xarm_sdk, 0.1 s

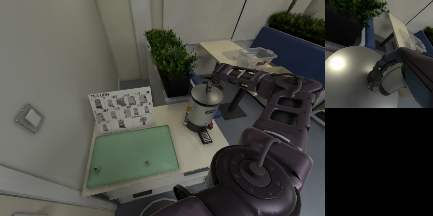R 408 -625 338, 3 1 -100, 57 -82 1, 24, tips 13 20 105, 21 57 106, 5 57 105, -9 36 47, -18 35 43. Base. Head -37 48. Camera 114 -53 810, 54 -41 -74, -60 -80 0
arm.set_servo_cartesian([408.0, -625.3, 338.4, 179.6, -1.5, 35.1])
arm.set_gripper_position(252)
arm.move_thumb(13.4, 20.4, 104.6)
arm.move_index(20.6, 56.8, 105.8)
arm.move_middle(4.8, 57.1, 105.0)
arm.move_ring(-9.0, 36.2, 46.8)
arm.move_little(-18.3, 34.9, 42.7)
base.move(0.0, 0.0, 0.0)
head.move(-37.2, 47.6)

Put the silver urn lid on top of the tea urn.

arm.set_servo_cartesian([407.6, -624.9, 334.7, 178.9, -1.8, 35.1])
arm.set_gripper_position(95)
arm.move_thumb(15.7, 41.4, 98.4)
arm.move_index(18.6, 44.8, 102.5)
arm.move_middle(5.2, 48.2, 101.4)
arm.move_ring(-9.2, 36.4, 46.4)
arm.move_little(-17.9, 34.9, 42.8)
head.move(-37.1, 47.6)
